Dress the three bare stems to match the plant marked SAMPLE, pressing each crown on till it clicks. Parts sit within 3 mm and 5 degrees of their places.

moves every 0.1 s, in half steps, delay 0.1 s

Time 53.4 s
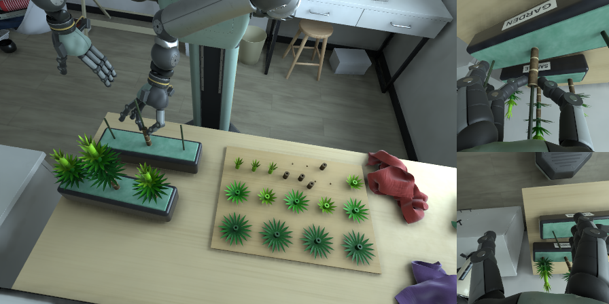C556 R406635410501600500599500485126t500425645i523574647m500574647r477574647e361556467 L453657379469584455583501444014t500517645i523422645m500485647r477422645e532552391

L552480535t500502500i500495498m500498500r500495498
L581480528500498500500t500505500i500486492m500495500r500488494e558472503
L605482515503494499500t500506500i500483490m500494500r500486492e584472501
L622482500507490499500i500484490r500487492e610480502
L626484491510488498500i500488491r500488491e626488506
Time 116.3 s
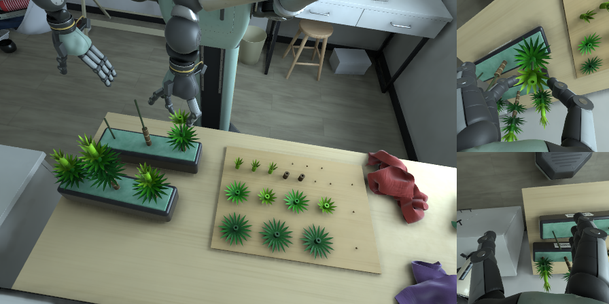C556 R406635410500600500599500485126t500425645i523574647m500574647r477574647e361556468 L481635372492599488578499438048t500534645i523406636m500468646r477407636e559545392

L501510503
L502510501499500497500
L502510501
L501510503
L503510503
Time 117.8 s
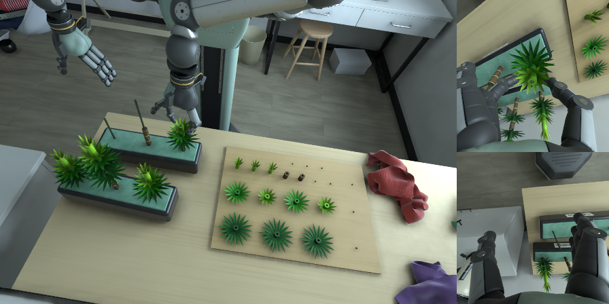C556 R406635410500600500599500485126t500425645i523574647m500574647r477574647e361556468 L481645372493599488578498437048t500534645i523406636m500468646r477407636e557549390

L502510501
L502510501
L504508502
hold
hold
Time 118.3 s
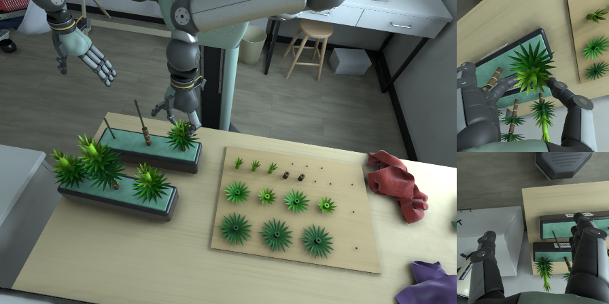C556 R406635410500600500599500485126t500425645i523574647m500574647r477574647e361556468 L481647372493599488578498437046t500533645i523406636m500469646r477407636e557550389

hold
L501498503m500502500
L501496503t500501500m500499500
L502496501
Lm500499500
Lt500502500m500499500
L502496501m500498500
L502488501t500506500i500499500m500494500r500499500
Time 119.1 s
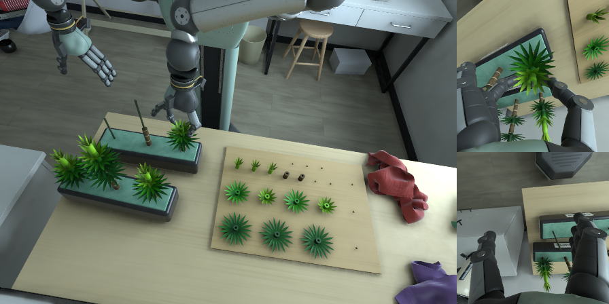C556 R406635410500600500599500485126t500425645i523574647m500574647r477574647e361556468 L481647372493599488578498437049t500534645i523406636m500468646r477407636e557550389

L505478504t500508500i500495497m500491500r500495497
L515470506i500494495m500493500r500494495
L527466509t500504500i500494495m500496500r500494495
L552470511499502502500
L577478513500504500500t500498500i500495495m500502500r500495495e577490518
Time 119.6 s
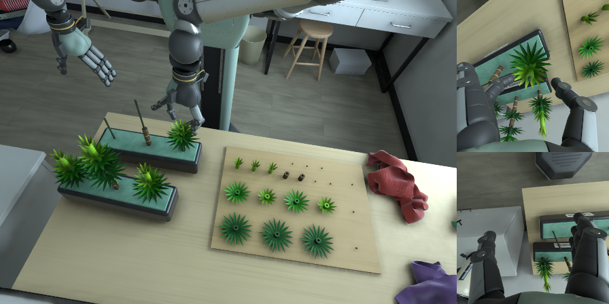C556 R406635410501600500599500485126t500425645i523574647m500574647r477574647e361556468 L485640373492599488578498437064t500542645i523402633m500460646r477402633e564547392

L601494508502510501500t500499500m500501500e595500521
L617512500502516501500t500497500i500499499m500505500r500499499e609514525
L621532493500518500500t500499500i500497497m500501500r500497497
L614544488500520500500t500496500m500504500
L610554482500522500500t500495500m500505500
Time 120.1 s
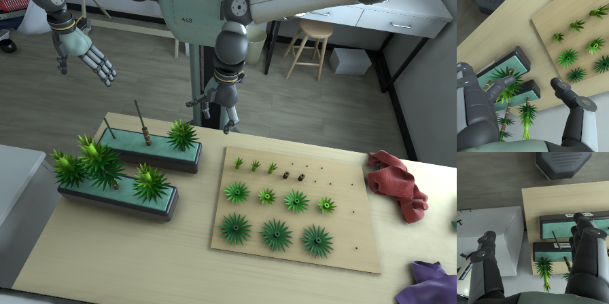C556 R406635410501600500599500485126t500425645i523574647m500574647r477574647e361556468 L514643373490599489569499428060t500540645i523401633m500462647r477401632e593552398

L607562479501522498500e587552526
L603566479501520498500t500499500m500501500e573552527
L601568478500520500500t500497500i500498498m500504500r500498498e567552531
L597570481500518500500t500499500i500496496m500501500r500496497e564562529
L591566480500514500500t500498500i500496496m500503500e557564529
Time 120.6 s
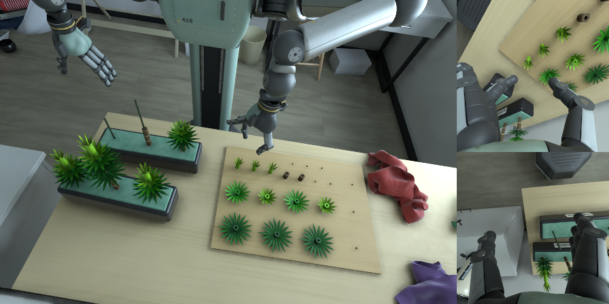C556 R406635410501600500599500485126t500425645i523574647m500574647r477574647e361556468 L541661366487599492554500416051t500536645i523402633m500467647r477401633e614568406

L576556485500508500500t500497499i500497498m500504499r500498498e539560521
L560544491499504497500t500498500i500496496m500501500r500498498e530552517
L538528497t500499500m500499500
L524516499i500497497
L511504500
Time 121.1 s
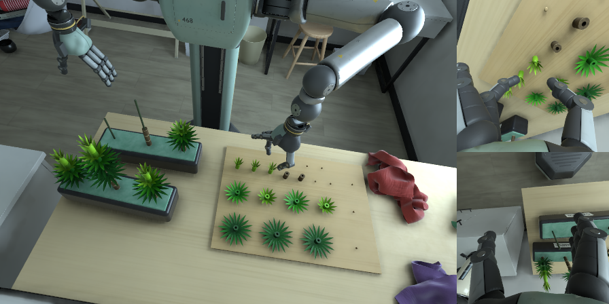C556 R406635410500600500599500485126t500425645i523574647m500574647r477574647e361556468 L558673363487599493549500413047t500534645i523399630m500469646r477398629e622579411

hold
hold
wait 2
L497498501
hold
L497498501
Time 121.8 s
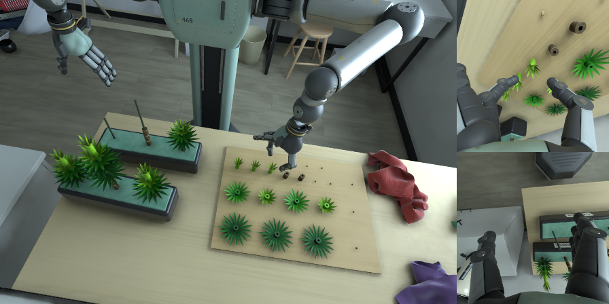C556 R406635410500600500599500485126t500425645i523574647m500574647r477574647e361556467 L558674363488599493549500413048t500534645i523398629m500468646r477398629e622579411

hold
hold
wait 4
L499508502
L498520504
L499536502
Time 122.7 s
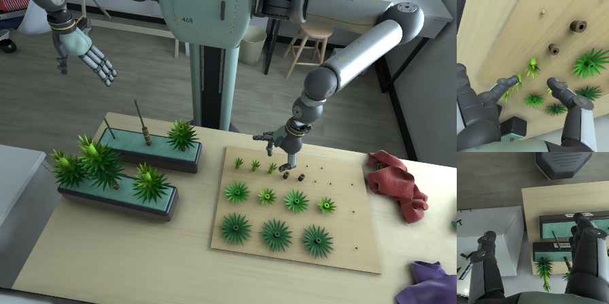C556 R406635410500600500599500485126t500425645i523574647m500574647r477574647e361556467 L558675363488599493549500413048t500534645i523398629m500468646r477398629e622580411

L499548502
L499550502
L501544503t500499500m500501500e496530489
L501528503t500495500m500505500e500526496
L501516503
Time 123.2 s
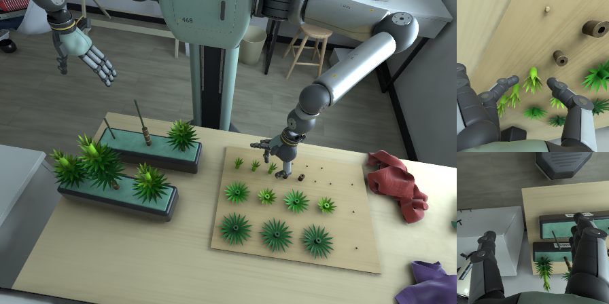C556 R406635410500600500599500485126t500425645i523574647m500574647r477574647e361556467 L558687363488599494549500413047t500533645i523398629m500469646r477397629e621586408

L499506502t500495500m500505500
L499500502t500495500m500505500
Lt500495500m500504500
Lt500495500m500504500
Lt500495500m500504500
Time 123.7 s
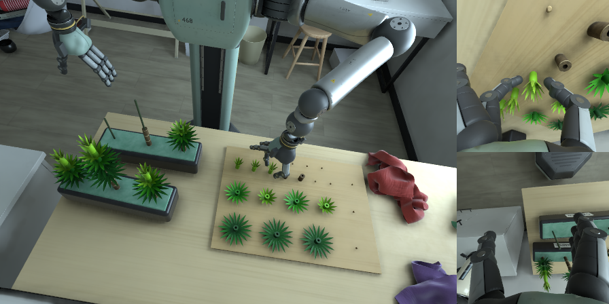C556 R406635410500600500599500485126t500425645i523574647m500574647r477574647e361556468 L558689363488599493549500413033t500526645i523398629m500476646r477397629e621586408

Lt500495500m500504500
Lt500495500m500504500
L499500502t500495500m500504500
Lt500496500m500504500
Lt500496500m500504500
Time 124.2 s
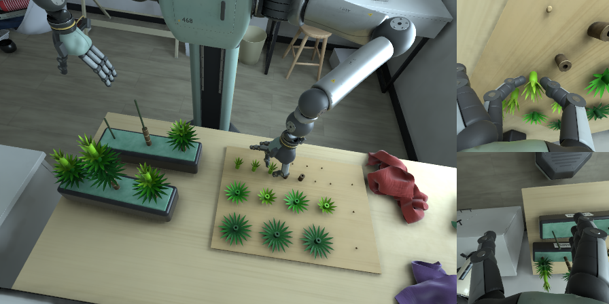C556 R406635410500600500599500485126t500425645i523574647m500574647r477574647e361556467 L558689363488599493549500413020t500520645i523398629m500482646r477397629e621587408

Lt500496500m500504500
Lt500496500m500504500
Lt500496500m500504500
Lt500501500m500501500
L502496501t500497499i500501501m500506498r500501501
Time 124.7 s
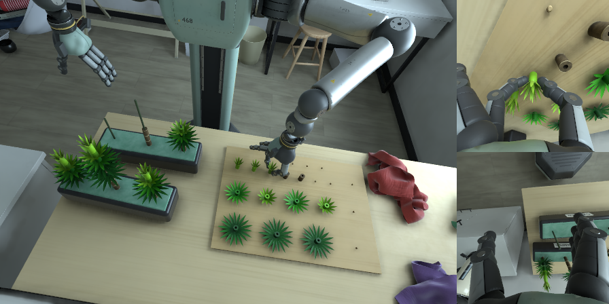C556 R406635410500600500599500485126t500425645i523574647m500574647r477574647e361556467 L558689363488599493549500413012t500516645i523398629m500486647r477397629e621587408

L504486502t500493497i500505504m500512495r500506505
L502472501t500489496i500506505m500516493
L497450501i500506505m500514494r500506505
L488428502501498498500t500489496i500506505m500514494r500506505
L470406504501494498500i500507505r500506505
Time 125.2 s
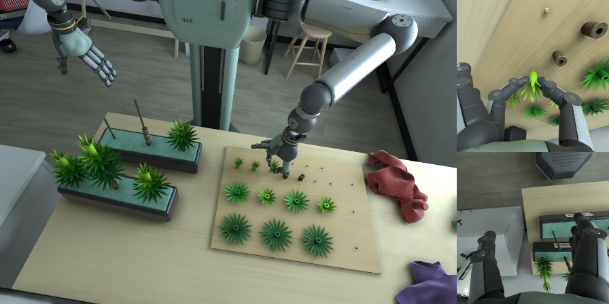C556 R406635410500600500599500485126t500425645i523574647m500574647r477574647e361556468 L558681363488599493549500413010t500515645i523404634m500487646r477403634e622583410

L449394508500490500500t500490496i500507505m500515494r500507505e476448485
L431392509500486500500i500507504e461438474
L418400513500484500500i500507504e445422470
L408408513500482500500i500507504r500504502e433424464
L399414513500482500500i500507504r500504502e419420465
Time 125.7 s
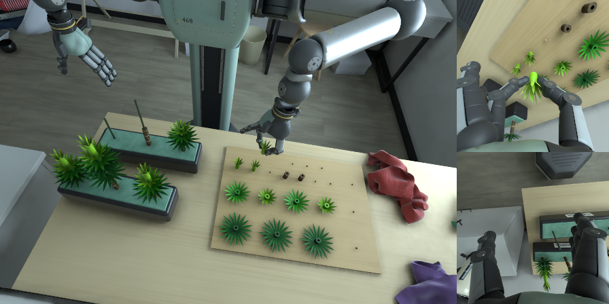C556 R406635410500600500599500485126t500425645i523574647m500574647r477574647e361556467 L541654365489599491559499419010t500515644i523414641m500487646r477411640e611566404

L392424514502482501500i500507504r500504502e409420469
L390432514502482501500r500505503e403432472
L384438516500480500500e398446469
L380446516500480500500e392452473
L379460518499484502500e386448488
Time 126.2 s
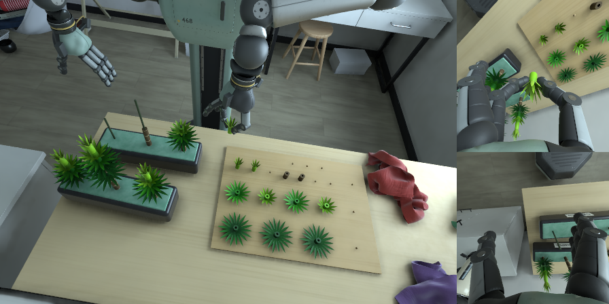C556 R406635410500600500599500485126t500425645i523574647m500574647r477574647e361556467 L511635368492599489573499431010t500515644i523421645m500487646r477418644e583548396

L384472516499488502500e389458494
L400484514e404478491
L421494512501496503500
L451502507
L472504503
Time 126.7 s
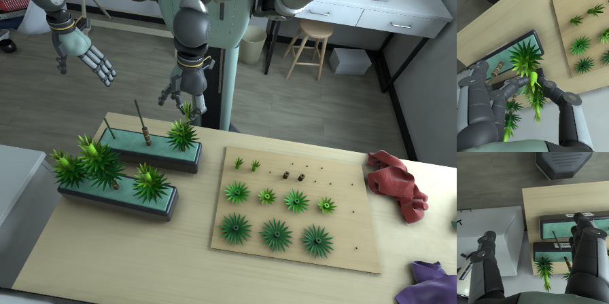C556 R406635410500600500599500485126t500425645i523574647m500574647r477574647e361556467 L484630372492599489578499438010t500515644i523422645m500487646r477419644e561542395

L488502503
L498500504
hold
hold
hold
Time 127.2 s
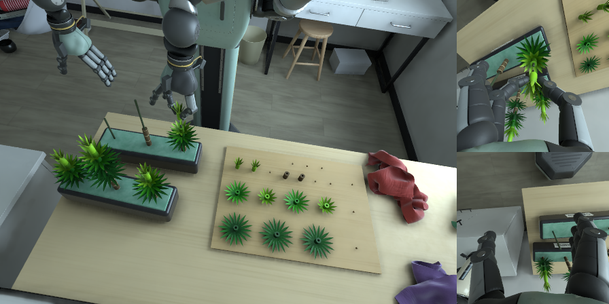C556 R406635410500600500599500485126t500425645i523574647m500574647r477574647e361556468 L481631372492599489578500438010t500515644i523422645m500487646r477419644e559542394

hold
L504500500
L506500501
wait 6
L503500503
L503504503
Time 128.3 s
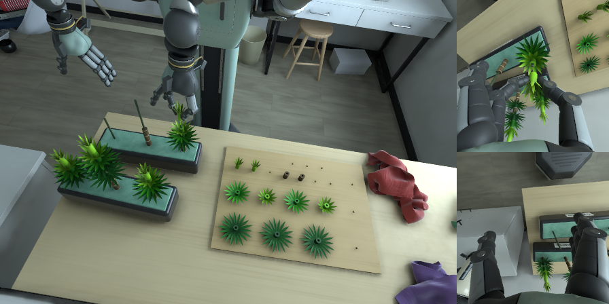C556 R406635410500600500599500485126t500425645i523574647m500574647r477574647e361556467 L481631372492599489578499438010t500515644i523422645m500487646r477419644e559542394

L503508503
L504512502502500501500
L502512501
L501510503501500503500
L503510503501500503500
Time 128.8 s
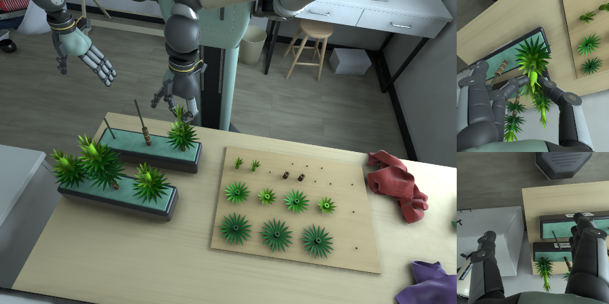C556 R406635410500600500599500485126t500425645i523574647m500574647r477574647e361556467 L481634372491599490578501438010t500515644i523422645m500487646r477419644e560544393

L503510503501500503500
L502508501501500503500
L502508501
L504510502502500501500
L503510503
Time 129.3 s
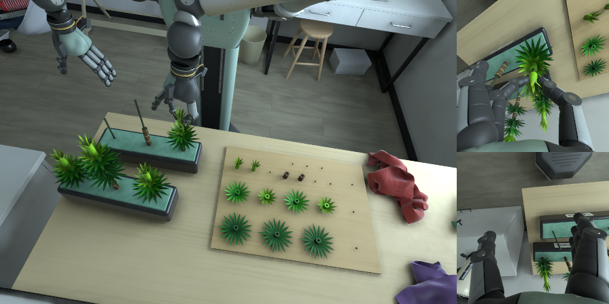C556 R406635410500600500599500485126t500425645i523574647m500574647r477574647e361556468 L481637372490599491578503438010t500515644i523422645m500487646r477419644e561546391

L501510503
L501510503
L504508502
hold
hold
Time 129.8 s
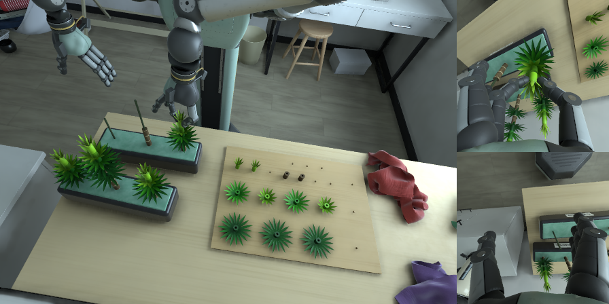C556 R406635410500600500599500485126t500425645i523574647m500574647r477574647e361556468 L481640372490599491578503438010t500515644i523422645m500487646r477419644e560548391

hold
hold
hold
L502502501
hold
L503502503
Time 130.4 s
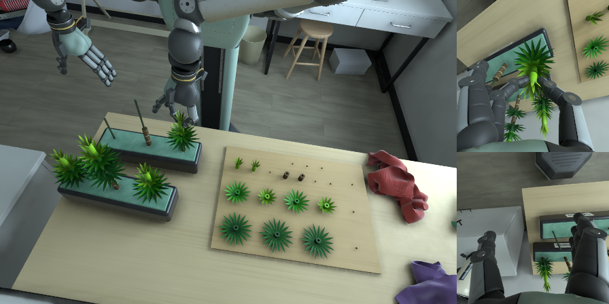C556 R406635410500600500599500485126t500425645i523574647m500574647r477574647e361556468 L481640372490599491578503438010t500515644i523422645m500487646r477419644e560548390

L503502503
L503504503
hold
L502502501
L504504502
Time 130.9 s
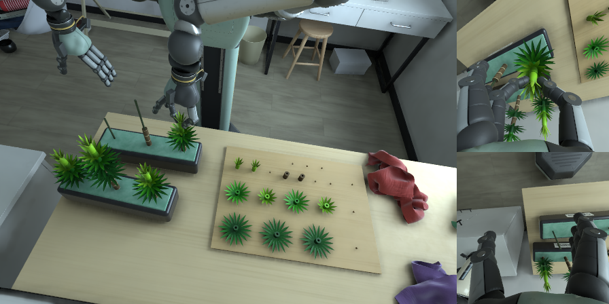C556 R406635410500600500599500485126t500425645i523574647m500574647r477574647e361556468 L481641372490599491578503438010t500515644i523422645m500487646r477419644e560548390

L504504502
L504506502
hold
L504508502
L504510502
L504510502
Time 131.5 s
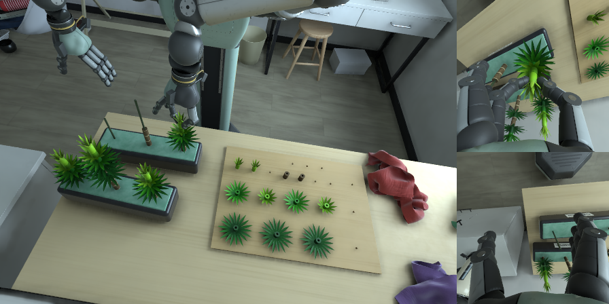C556 R406635410500600500599500485126t500425645i523574647m500574647r477574647e361556467 L481641372489599491578503438009t500514644i523422645m500487646r477419644e560549390

L504498502500500500500
hold
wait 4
L503498503
hold
L503496503
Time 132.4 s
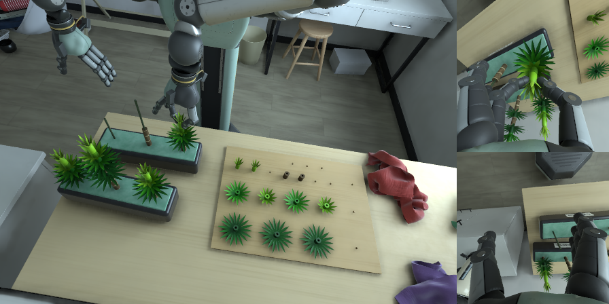C556 R406635410500600500599500485126t500425645i523574647m500574647r477574647e361556467 L481641372489599491578503438010t500514644i523422645m500487646r477419644e560549390

L503494503
L503494503
hold
L503494503
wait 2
L504496502t500495498m500508497
L504498502t500499500m500501500
Lt500501500m500499500
hold
Lt500501499m500499499
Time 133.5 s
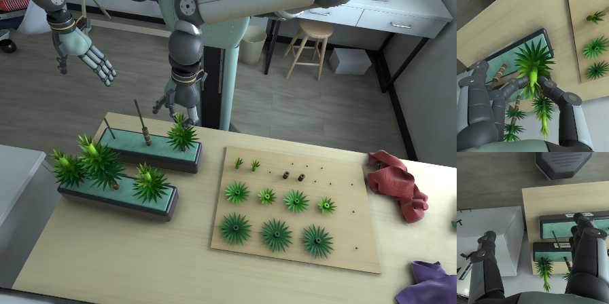C556 R406635410500600500599500485126t500425645i523574647m500574647r477574647e361556468 L481641372489599491578503438013t500516645i523422645m500485647r477419644e560549390

L503498503t500501499
L509496510t500505500i500498499m500495500r500499499
L516494518t500507500i500487493m500493500r500489493
L531490529i500483490m500494500r500487492
L545490532t500502500i500483489m500499500r500487491
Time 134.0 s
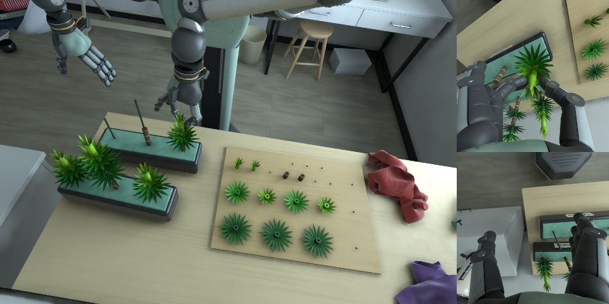C556 R406635410501600500599500485126t500425645i523574647m500574647r477574647e361556468 L485640376489599491578503438025t500521644i523411640m500479646r477411639e564548391

L566496524500502500500t500503500i500488491m500498500r500488491
L586502508i500493494r500491493
L603512494500504500500i500495496r500493495e591512522
L617522485499506497500i500496496e601520528
L622528480499506497500i500496496r500499499e602530531
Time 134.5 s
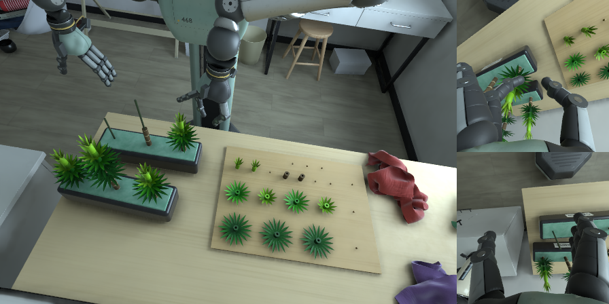C556 R406635410501600500599500485126t500425645i523574647m500574647r477574647e361556467 L508642376489599491576502435029t500524645i523401632m500477646r477398630e587551396

L620532475498508499500i500496496e598538536
L618534474498508499500r500498498e590542539
L614538473499508497500e582548537
L610544471499508497500e573548538
L611548469499508497500e566550539
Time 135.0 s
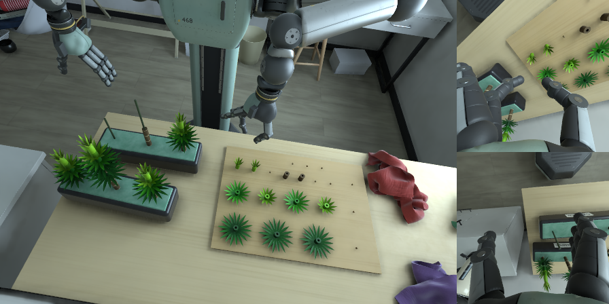C556 R406635410501600500599500485126t500425645i523574647m500574647r477574647e361556468 L540652368489599491571502430029t500524645i523401632m500477646r477399631e612563407

L607552468497508497500e556548537
L605560469496508498500e548550536
L594566473498506499500
L585570475499504497500e529554519
L560568482e517548507
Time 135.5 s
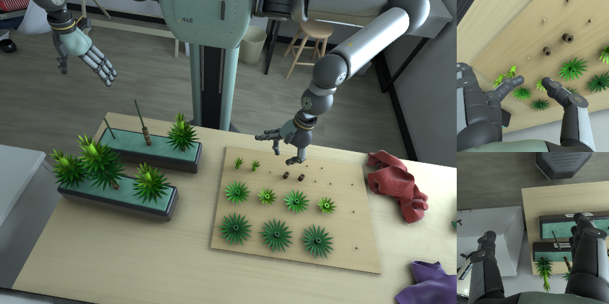C556 R406635410500600500599500485126t500425645i523574647m500574647r477574647e361556468 L566669360489599491566500425029t500524645i523401632m500477646r477399631e625577416

L538560488e512544503
L518542495e503528497
L506526501e500518496
L500510500e501504498
L499502502
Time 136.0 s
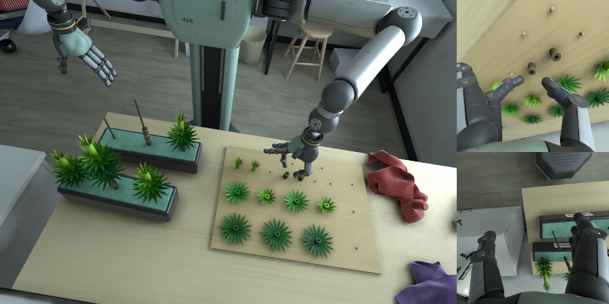C556 R406635410500600500599500485126t500425645i523574647m500574647r477574647e361556468 L572680358490599491566500425029t500524645i523401632m500477646r477399631e626584416

L499498502
hold
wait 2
L497498503
hold
hold
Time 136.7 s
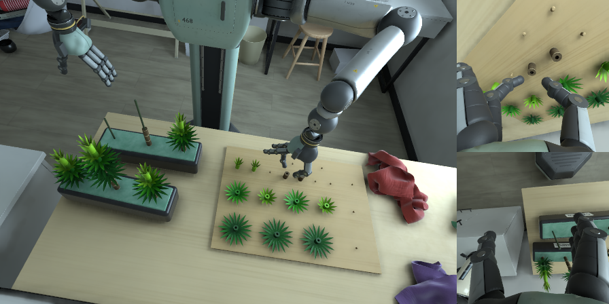C556 R406635410500600500599500485126t500425645i523574647m500574647r477574647e361556468 L571680358490599491566500425029t500524645i523401632m500477646r477399631e626584416

L499498502
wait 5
L498506504
L498516504
L498528504
L501534503t500499500i500497497m500501500r500498498e499522493
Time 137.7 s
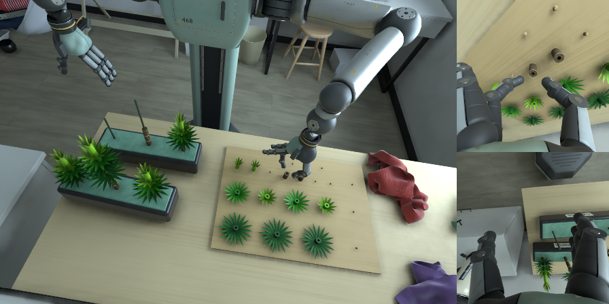C556 R406635410500600500599500485126t500425645i523574647m500574647r477574647e361556468 L571683358490599491566500425029t500524645i523401632m500477646r477399631e626585415

L501528503t500496500m500505500e500524496
L501516503
L499506502t500496500m500505500
Lt500496500m500505500
Lt500496500m500505500
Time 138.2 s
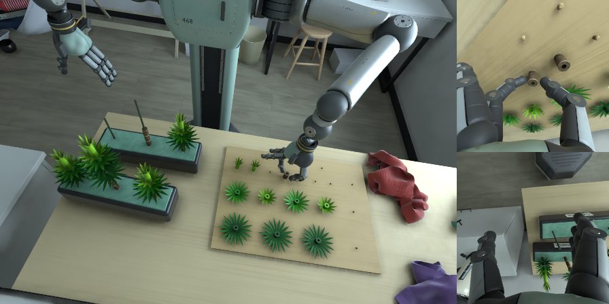C556 R406635410500600500599500485126t500425645i523574647m500574647r477574647e361556468 L571688358490599491566500425021t500521644i523401633m500482646r477400632e626588414

L501500503t500496500m500505500
Lt500496500m500505500
Lt500501500m500502499
Lt500498499i500497498m500506497r500499499
Lt500494498i500501500m500511495r500502501
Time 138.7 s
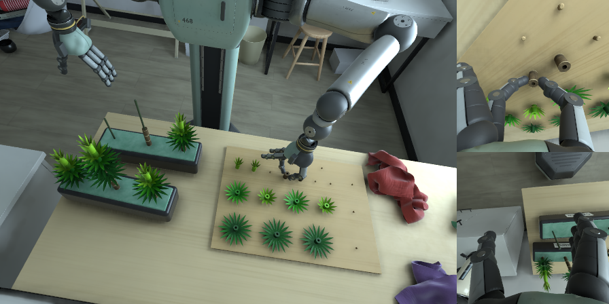C556 R406635410500600500599500485126t500425645i523574647m500574647r477574647e361556468 L571688359490599491566500425014t500518645i523401633m500486647r477400632e626588414

L500498500t500492497i500504503m500512495r500505504
L500490500t500492497i500506505r500506505
L500480500502502501500t500492497i500506505r500505503
L502466501i500507505r500503502
L500450500500500500500i500506504r500502502
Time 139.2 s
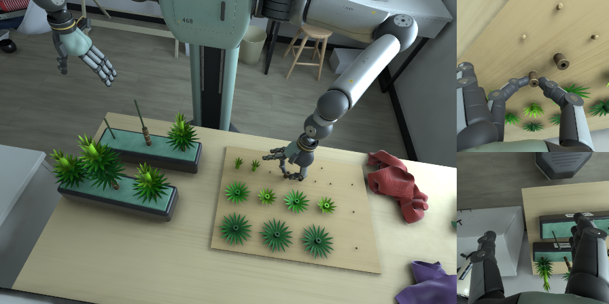C556 R406635410500600500599500485126t500425645i523574647m500574647r477574647e361556468 L571686358489599492565501424012t500517644i523406637m500488646r477409639e626587415

L499434502i500505503r500506503
L498426504i500505503r500504502
L499434502i500505503r500501501
L499446502i500505503
L499462502
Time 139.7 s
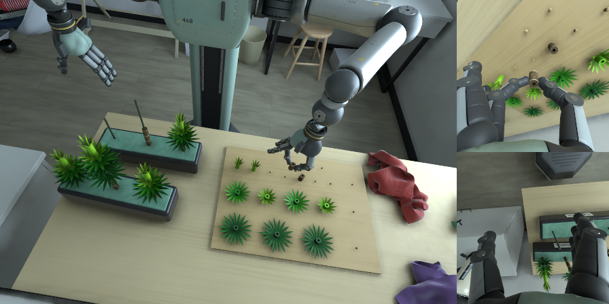C556 R406635410500600500599500485126t500425645i523574647m500574647r477574647e361556468 L571669358489599491566500425012t500517644i523414642m500488646r477416643e627583418

L501476503
Le498488499
L499496502
L499498502
hold
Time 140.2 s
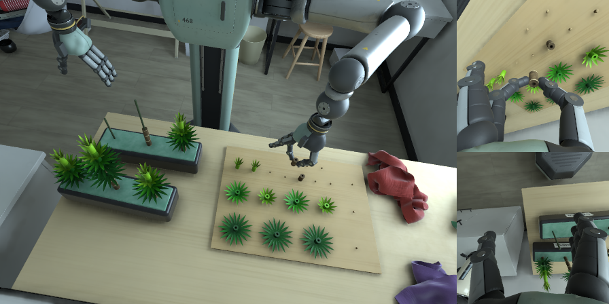C556 R406635410500600500599500485126t500425645i523574647m500574647r477574647e361556468 L571665358490599491566500425012t500517644i523417643m500488646r477413641e627581418

B499499499
B495492490
B486480476
B477469462
B472462453
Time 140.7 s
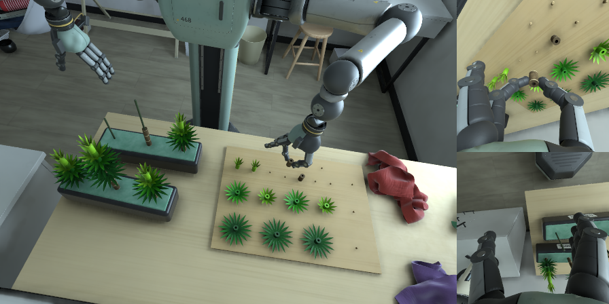C556 R399634418500600501598501480126t500425645i523574647m500574647r477574647e353556484 L561666359488599492562501422012t500517644i523417643m500488646r477413641e616581416

B473462454
B478469462
B487482477
hold
hold
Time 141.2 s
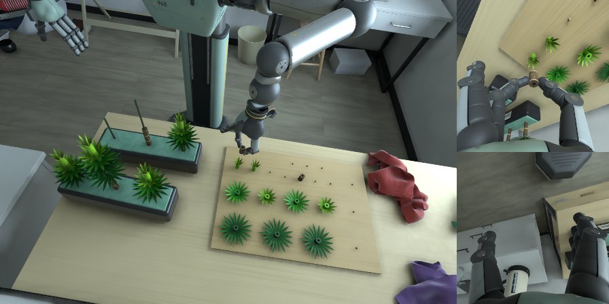C556 R375635448501600500594499467126t500425645i523574647m500574647r477574647e342555511 L528664368489599493551499414011t500517644i523417643m500488646r477413641e595581415

hold
hold
hold
hold
hold
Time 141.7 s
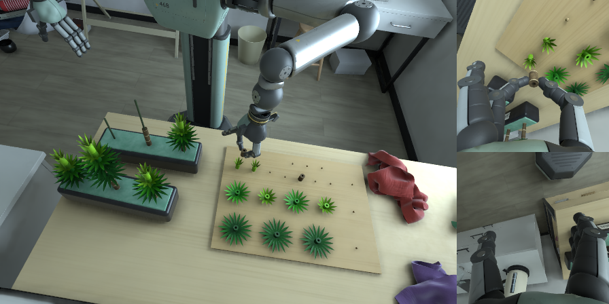C556 R376635447500600500595500467126t500425645i523574647m500574647r477574647e342556511 L529664366488599493551500414011t500517644i523417643m500488646r477413641e596581415

hold
L503494508
L499484522
L488470538
L472460549e498480504
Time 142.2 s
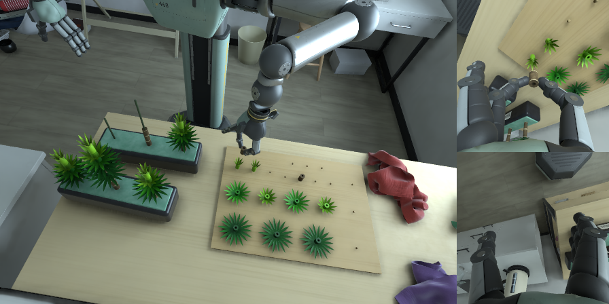C556 R377635446500600500595500468126t500425645i523574647m500574647r477574647e342556511 L529663369488599493551500414011t500517644i523417643m500488646r477413641e597581417

L448450556500494500500e483460493
L424446556500488500500e463440480
L404448552500484500500e441428466
L394452544502478501500e419428456
L388456537502474501500e408436452
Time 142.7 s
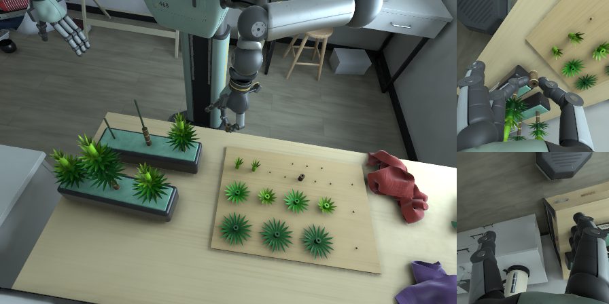C556 R377635446500600500595500467126t500425645i523574647m500574647r477574647e342556511 L511650383489599491560499420011t500517644i523417643m500488646r477413641e585565411

L382460532502474501500e392430458
L380464527502474501500e381426468
L382468521501474503500e380442475
L382470517501472503500e379460477
L380474511501472503500e375472481
